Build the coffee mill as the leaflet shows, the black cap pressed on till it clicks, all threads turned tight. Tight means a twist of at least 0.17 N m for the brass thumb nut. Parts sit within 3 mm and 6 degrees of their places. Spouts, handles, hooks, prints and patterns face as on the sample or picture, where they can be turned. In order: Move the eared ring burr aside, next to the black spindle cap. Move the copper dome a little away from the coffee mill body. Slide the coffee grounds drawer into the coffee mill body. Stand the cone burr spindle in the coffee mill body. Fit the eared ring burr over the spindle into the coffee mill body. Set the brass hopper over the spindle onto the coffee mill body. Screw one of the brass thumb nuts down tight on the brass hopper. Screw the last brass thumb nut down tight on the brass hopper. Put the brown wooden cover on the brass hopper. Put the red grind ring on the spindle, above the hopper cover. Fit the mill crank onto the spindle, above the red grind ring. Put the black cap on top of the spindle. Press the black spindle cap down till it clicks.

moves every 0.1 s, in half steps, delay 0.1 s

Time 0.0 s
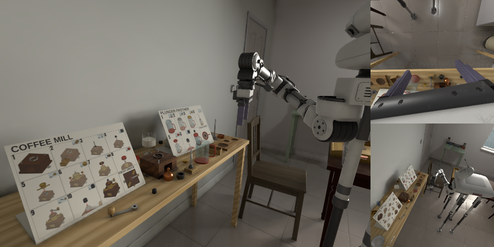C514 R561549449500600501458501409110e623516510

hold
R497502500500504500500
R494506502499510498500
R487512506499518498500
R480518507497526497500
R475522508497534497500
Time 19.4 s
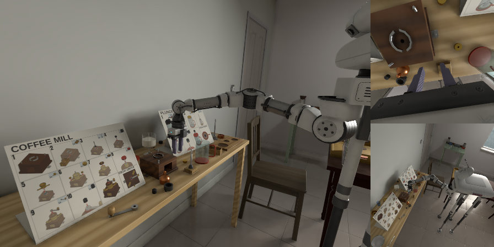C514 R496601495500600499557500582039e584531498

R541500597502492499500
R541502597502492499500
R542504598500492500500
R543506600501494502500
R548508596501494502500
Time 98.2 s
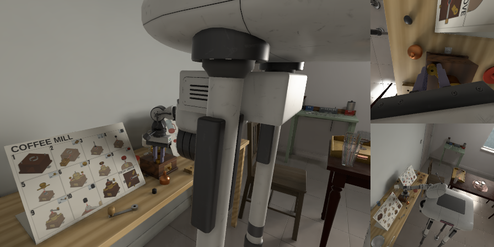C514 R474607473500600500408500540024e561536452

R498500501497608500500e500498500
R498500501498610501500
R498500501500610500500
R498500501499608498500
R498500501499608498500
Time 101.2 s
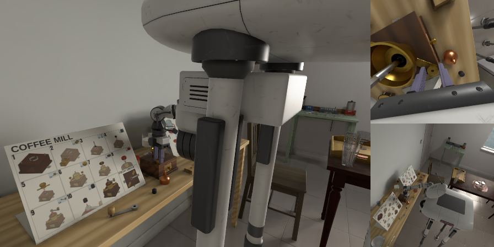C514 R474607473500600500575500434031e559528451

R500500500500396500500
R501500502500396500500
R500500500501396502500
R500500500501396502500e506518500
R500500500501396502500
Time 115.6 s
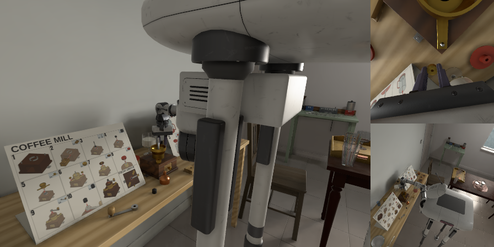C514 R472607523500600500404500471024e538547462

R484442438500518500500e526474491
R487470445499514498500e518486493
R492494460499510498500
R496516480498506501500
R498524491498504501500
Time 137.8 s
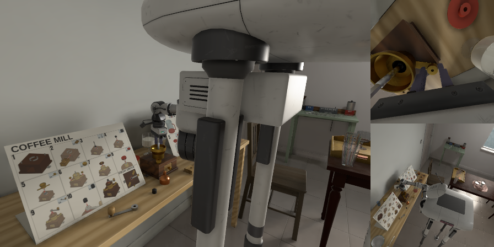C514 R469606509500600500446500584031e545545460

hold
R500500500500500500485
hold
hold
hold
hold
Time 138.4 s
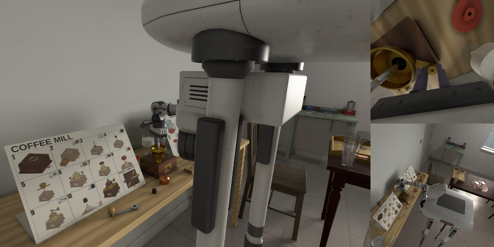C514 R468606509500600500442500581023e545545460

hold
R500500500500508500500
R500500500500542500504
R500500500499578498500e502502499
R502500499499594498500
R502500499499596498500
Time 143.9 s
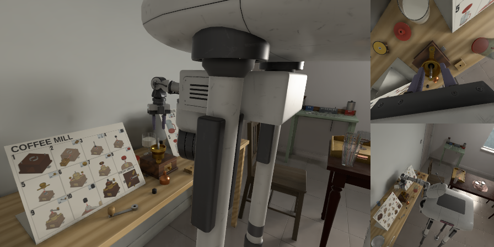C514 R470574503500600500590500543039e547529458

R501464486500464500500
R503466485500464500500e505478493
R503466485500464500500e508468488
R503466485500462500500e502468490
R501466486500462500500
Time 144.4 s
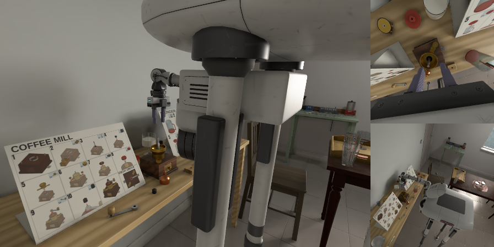C514 R471564499500600500570500571039e548523456

R501466486500464500500
R501466483500464500500
R501466483500464500500
R503464485500464500500
R503466485500464500500
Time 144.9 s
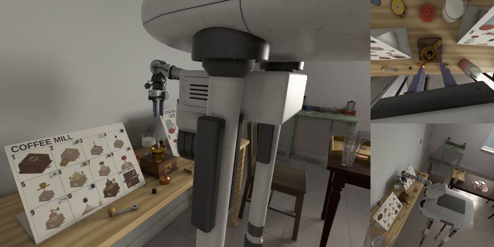C514 R471554494500600500538500593039e548519454

R501468486500466500500
R501472486500468500500e502482493
R501478489498476501500e504474489
R502486493500486500500e504476489
R500494497500494500500e500488494
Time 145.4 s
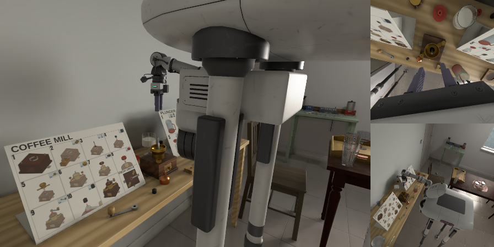C514 R471547491500600500515500599039e549515453

hold
hold
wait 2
B500499500
B501496500
B502493500
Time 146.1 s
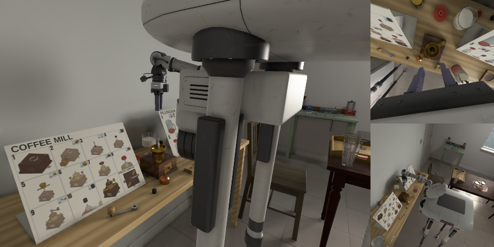C514 R471547491500600500513500599039e549514452

B503491500
B503488500
B504485500
B504483500
B505481500
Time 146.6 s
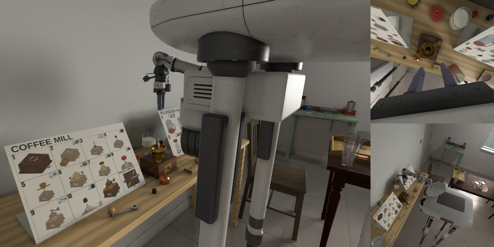C514 R474547497500600500513500599039e551514458

B506478501
B506475501
B507473500
B508471500
B508470501
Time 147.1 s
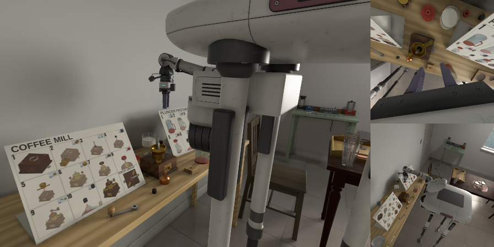C514 R479547510500600500513500599039e556514469

B508468501
B509465500
B510463500
B510462500
B510461501
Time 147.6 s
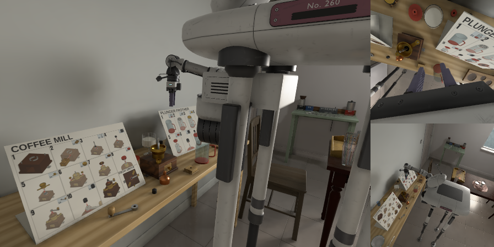C514 R486547527500600500513500599039e563514487

B511459501
B511458501
B511457500
B511456500
B512456501
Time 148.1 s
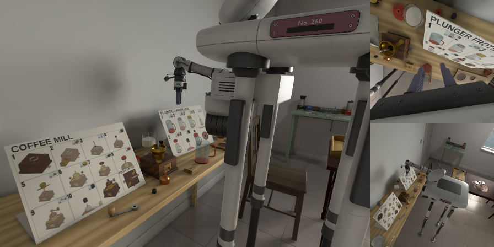C514 R495547549500600500513500599039e572514508

B512455501
B512455501
B512454500
B512454500
B512454501
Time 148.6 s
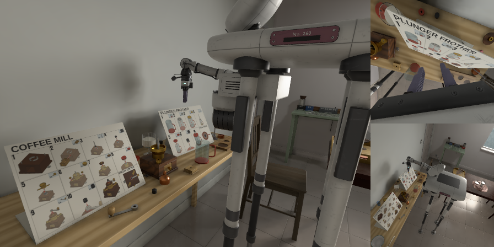C514 R504547572500600500512500599039e581514531

B512455501
B512455501
B511456500
B511456500
B511457501
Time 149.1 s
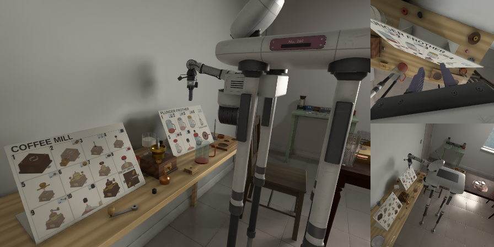C514 R514547595500600500512500599039e591514555

B511458501
B511459501
B511461500
B510462500
B509464500
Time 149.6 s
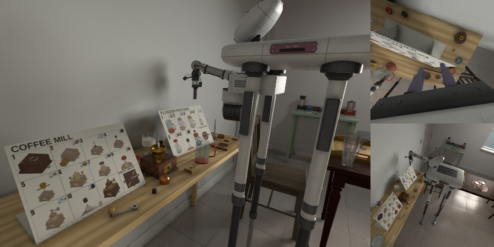C514 R522547617500600500512500599039e599514577

B509465501
B509467501
B508469501
B507472500
B507474500
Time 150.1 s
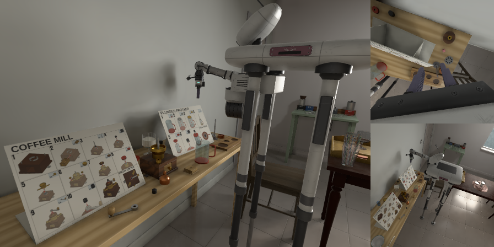C514 R529547634500600500512500599039e607514594

B507476500
B506478500
B505480500
B504483501
B504486501
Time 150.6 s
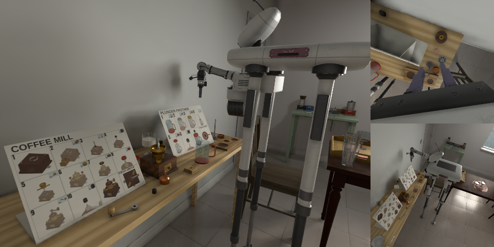C514 R534547646500600500512500599039e612514608

B503488500
B502490500
B502493500
hold
hold
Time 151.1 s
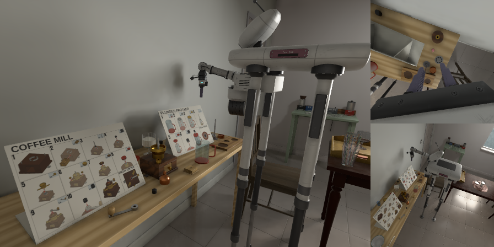C514 R536547651500600500512500599039e614514612

hold
hold
hold
hold
hold
R500506500500494500500
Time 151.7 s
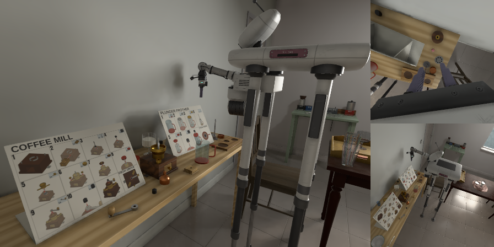C514 R536547650500600500511500599039e614514613

R498516501500486500500
R498526504500478500500
R497534505500470500500
R497542505500464500500
R497544505500462500500
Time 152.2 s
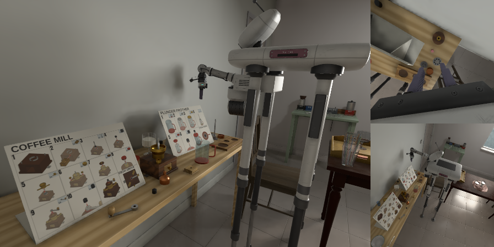C514 R535552651500600500496500600039e614517614

R497544505501462502500e504520505
R494544505501462502500e504502499
R497544505500462500500e503504500
R497542505500462500500
R495544507500464500500
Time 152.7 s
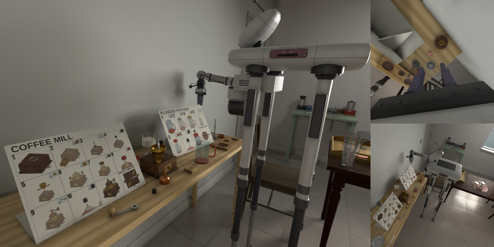C514 R534564652500600500460500592039e615522615

R495544507501464502500
R495544504501462502500
R497542505500462500500
R495544507500462500500
R495544507500462500500
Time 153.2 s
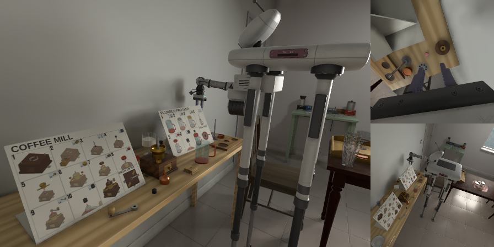C514 R533577654500600500428500570039e614531617

R494542505500462500500
R494542508503462500500
R492544509501462502500
R489542509500462500500
R488542510500462500500
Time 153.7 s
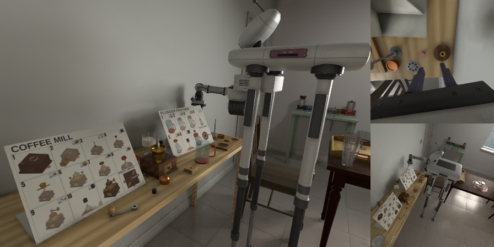C514 R531588656500600500409500542039e613537619

R488540510500462500500
R488538513500462500500
R483538514501462502500
R483538514501462502500
R483540514502464499500
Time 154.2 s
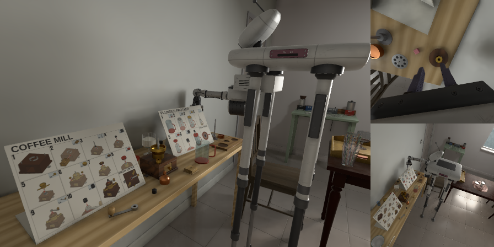C514 R528599659500600500400500507039e609543621

R483538514500464500500
R483538514501462502500
R486538512501464502500
R489536509500468500500
R495530504500476500500
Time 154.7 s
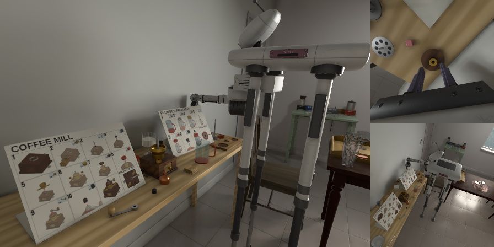C514 R523611663500600500405500470039e603549622

R498522501500486500500
R500510500
hold
R500500500
hold
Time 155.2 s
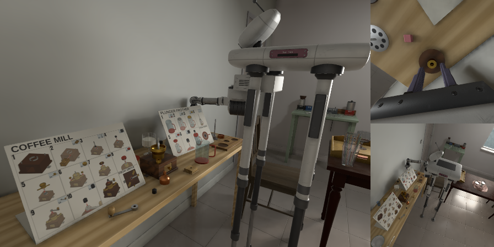C514 R523615664500600500408500461039e603550623

R500502500
R500510500501498502500
R500520500
R502530499502500499500
R500534500
R500530500
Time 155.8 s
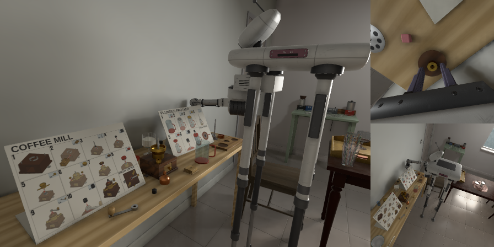C514 R523620664500600501408500461039e603552622

R500522500
R500512500
R500504500
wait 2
R500500500500500500461
hold
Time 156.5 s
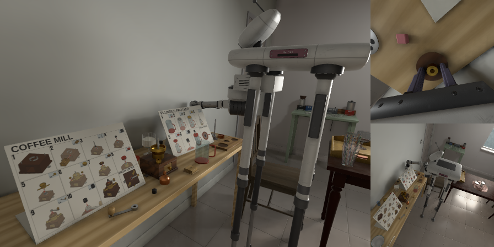C514 R523624664500600501408500461039e603554622

hold
hold
hold
hold
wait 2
R500484500
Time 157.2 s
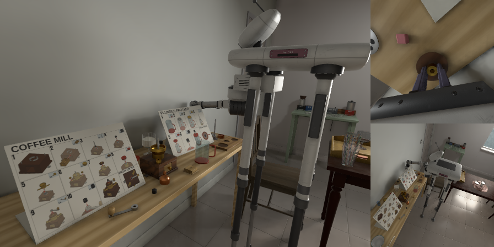C514 R523624664500600501408500461024e603554622

R500464500
R496436493
R489416483
R481406472e497460503
R475406461
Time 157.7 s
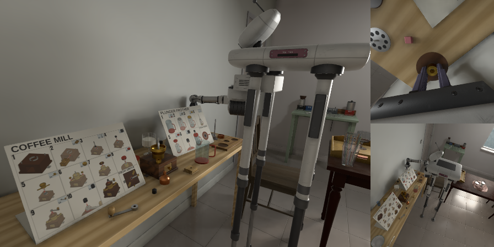C514 R521608661500600501408500461024e603548623

R471412454
R468416451
R467416446
R466416442
R464420439
